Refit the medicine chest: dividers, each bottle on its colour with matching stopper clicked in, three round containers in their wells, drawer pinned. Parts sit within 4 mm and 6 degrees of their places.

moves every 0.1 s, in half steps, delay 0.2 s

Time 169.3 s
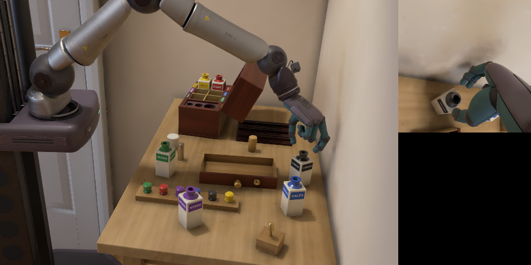C527 R575633504500600500584500445049t515515624i524579625m507579625r490540566l479539559e470542517

R497542502500498500500i500495500
R498538501t500504500i500495500m500496500
R497526499t500503500i500495500m500496500
Rt500503500i500495500m500496500
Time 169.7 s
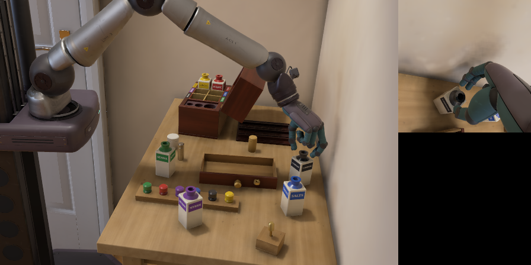C527 R575639504500600500584500446037t515521624i524573625m506573625r490540566l479539559e472544517

Rt500504500i500495500m500496500
Rt500504500i500495500m500496500
Rt500504500i500495500m500496500
Rt500504500i500495500m500496500
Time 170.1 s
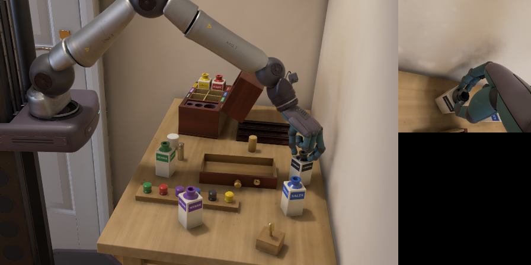C527 R575641504500600500584500446027t515525624i524566625m506568625r490540566l479539559e473545518

Rt500504500i500495500m500496500
Rt500504500i500495500m500496500
Rt500504500i500499500m500496500
Rt500499500m500496500
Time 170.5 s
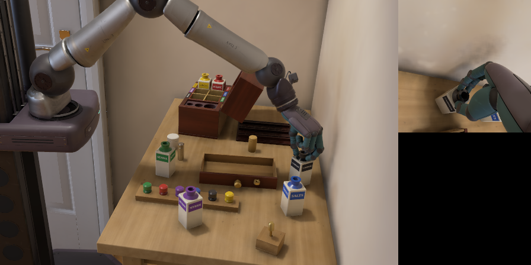C527 R575641504500600500584500446018t515529624i524561626m506563625r490540566l479539559e473545518

Rt500503499i500496499m500499500
Rt501510497i499492498m500497498r500500498l500501499
Rt501515496i499492498m499495498r500500497l501500497
R498498501m499495498l501501497
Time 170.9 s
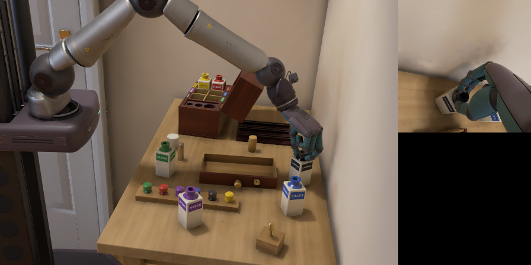C527 R575641504500600500584500446015t515530624i524559626m507562625r490541565l479539558e473545518

R497488499i498493498m500494498r500500497
R499478498i498492497r500500497l501501498
R499470498l500500498
R500470500r499500497l500500498
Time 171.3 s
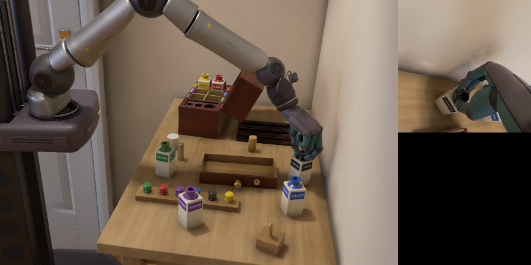C527 R575640504500600500584500446014t515531624i524560626m506562625r491541562l479540556e472545517

R498476501l500500498
Rt502515495i499492497m499493497r500501497l500501498
Rt502517495i499491497m499492497l500501498
Rt502518494i498490497m499492496r500501498
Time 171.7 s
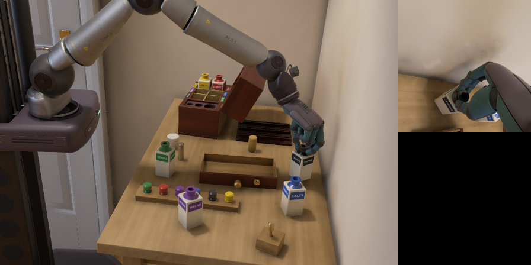C527 R575636504500600500584500446014t515531624i524559625m506562625r490541559l479540553e471543517

Rl500501499
Rr499501499
R494486502
R487466506500502500500
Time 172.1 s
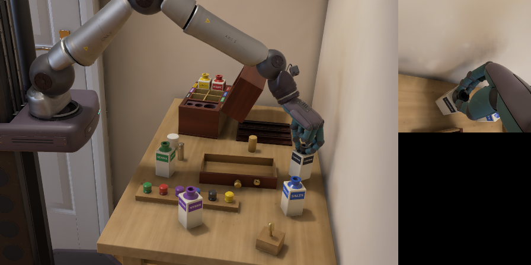C527 R575636504500600500584500446014t515531624i524559626m506561625r490542557l478541551e471543517

R469446518500506500500
R443434534500512500500e450446525
R420434549500516500500e435434536
R405440556500520500500e428434543
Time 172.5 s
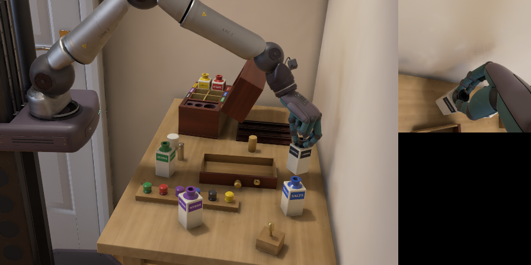C527 R570629507500600500583500444013t515531624i524559626m506561625r490542557l478541551e466537519

R398452560498522501500e426440547
R395460562498522501500
R394466565498522501500
R393468566499524503500
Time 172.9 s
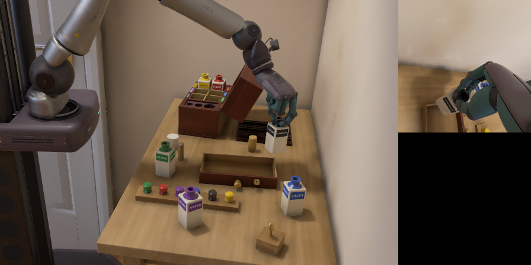C527 R554620517500600500575500434013t515531624i524559626m506561625r490542557l478541551e453526527

R396472571499524503500
R400472573499524503500
R404474580498524501500
R410474586500524500500
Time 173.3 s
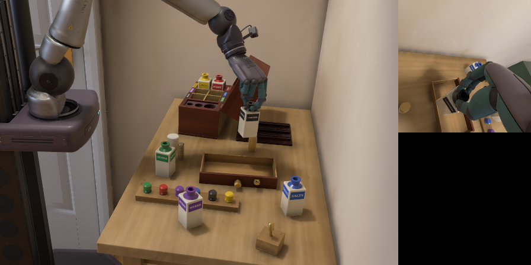C527 R536615530500600499565500424013t515531624i524559626m506561625r490542557l478541551e440520534

R415474594501524502500
R423474599499524503500
R431476603499524503500
R439478610498524501500
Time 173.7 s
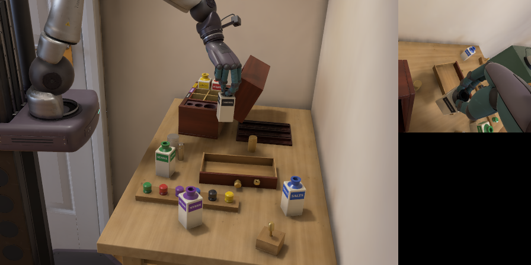C527 R520610548499600499552499414013t515532624i524559626m506561625r490542557l478541551e432517537

R447480614499524503500
R455482619499522503500
R460486620501522502500
R463492621500522500500e538526552
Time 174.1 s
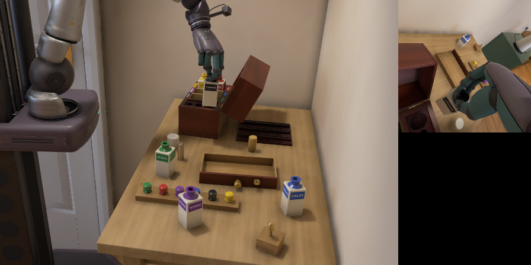C527 R512607565499600499541499409013t515532624i524559626m506561625r490542557l478541551e433518544

R464504615500522500500
R466518607500520500500
R473534584500516500500
R483542551
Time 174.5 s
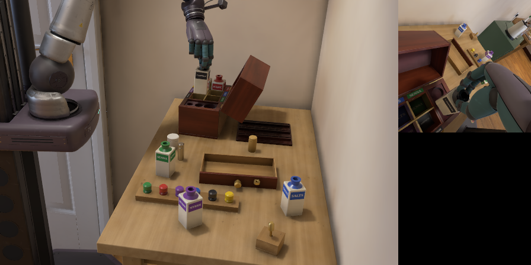C527 R506608586498600498528499404013t515532624i524559626m506561625r490542557l478541551e440523553

R491538523
R496522505
hold
hold
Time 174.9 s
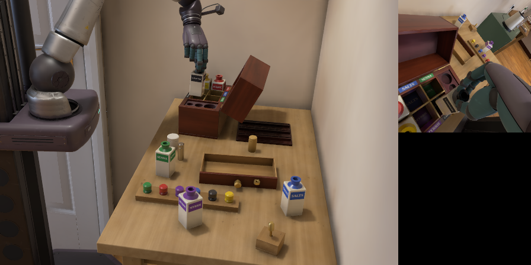C527 R504614593498600498524499403013t515532624i524559626m506561625r490542557l478541551e443527559

Ri498489496r500501499
hold
R498498497
hold
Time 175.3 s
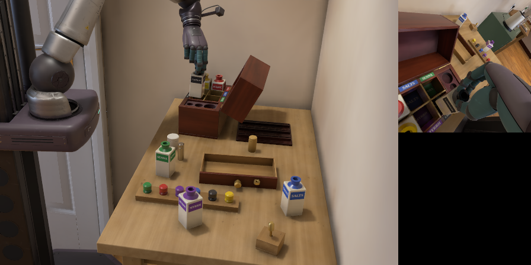C527 R504615593498600498524499403013t515531624i524559626m506561625r490543556l478542551e443527559

R498500497
R499502498501500494500
R499506498502500492500
R499508498
R498510497
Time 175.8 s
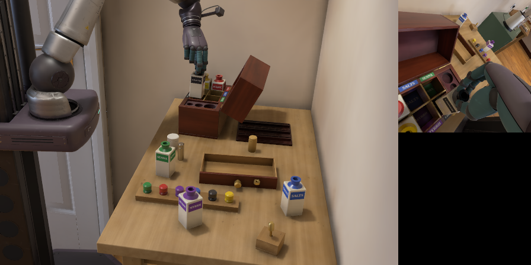C527 R504615593500600499524499403013t515531624i524559626m506561625r490543556l478542551e442526559

R498512497
R498512497
R497512499
R497510499
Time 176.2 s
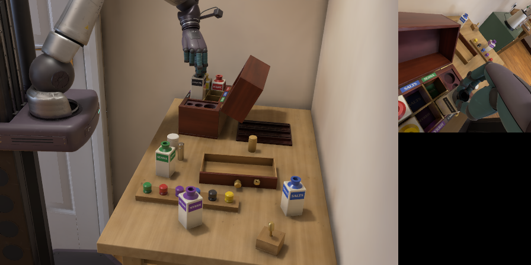C527 R504618593502600499524499403013t515531624i524559626m506561625r490543556l478542551e443527559

R497510499
R499510498
R499512498
R498512497m500493498
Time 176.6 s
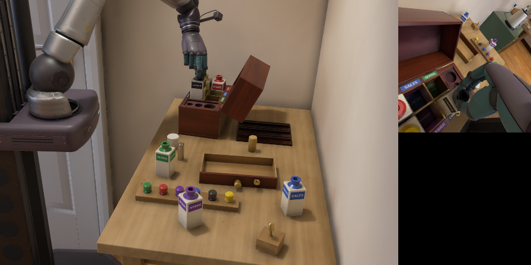C527 R504620593502600499524499403013t515531624i524559626m506561625r490543556l478542551e443527560

R498512497
R496510498
R497510499
R497512499
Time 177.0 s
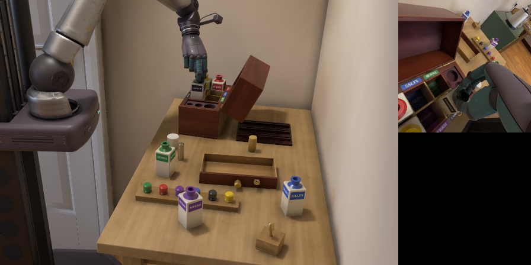C527 R504622593502600499524499403013t514532624i524559626m506561625r490543556l478542551e444528561

R499512498
R498512497
R498510497
R498510497
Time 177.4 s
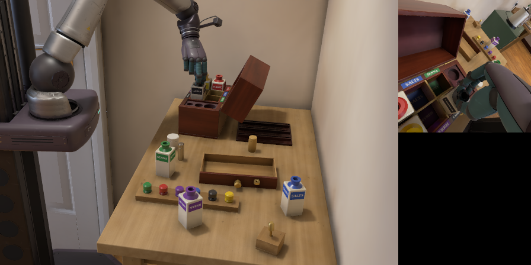C527 R504625593502600499524499403013t514532624i524559626m506561625r490543556l478542551e445529561

R499510498
R499512498
R497512499
R497508499
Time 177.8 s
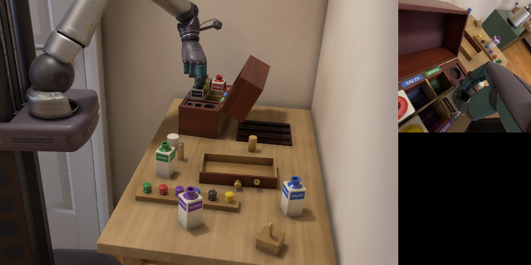C527 R504627593502600499524499403013t514532624i524559626m506561625r490543556l478542551e445530562

hold
R498498497
hold
Rt503517494i497488495m500492496
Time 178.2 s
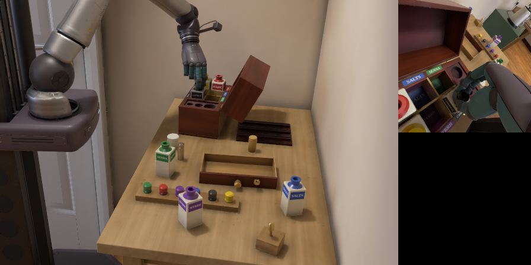C527 R504628593502600499524499403013t514532624i524559626m506561625r490543556l478542551e446530562

hold
hold
hold
Rt502511497i499494498m500496498
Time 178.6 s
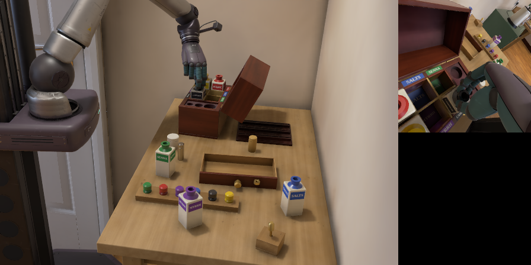C527 R504628593502600499524499403014t515531624i523558625m506561625r490543556l478542551e446530562

Rt500502500i500499500m500499500
Rt500498500i500502500m500502500
Rt500496500i500504500m500504500
Rt500495500i500508500m500506500r500499501l500499501
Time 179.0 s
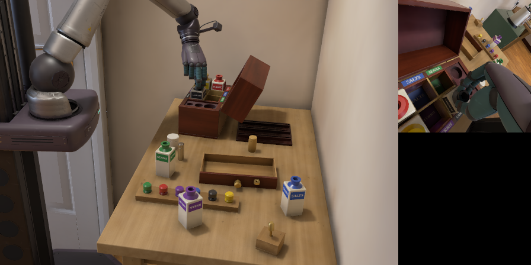C527 R504628593502600499524499403016t515530624i523559626m506561625r490543556l478542551e446530562

Rt500495500i500509500m500506500r500497503l500499504
Rt500498500i500505500r500498506l500499503
Rl501499506
Rt500501500r500500503l501499504
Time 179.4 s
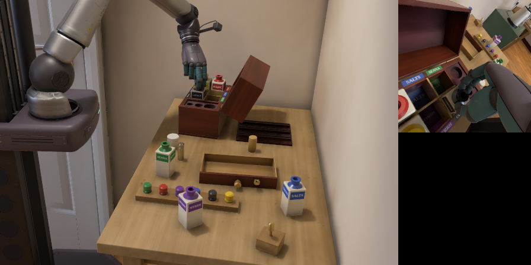C527 R504628593502600499524499403028t515524624i523568626m506568625r490541558l478540553e446530562

Rr500500502l501499504
Rr500500502
Rr500500502
Rr500500502
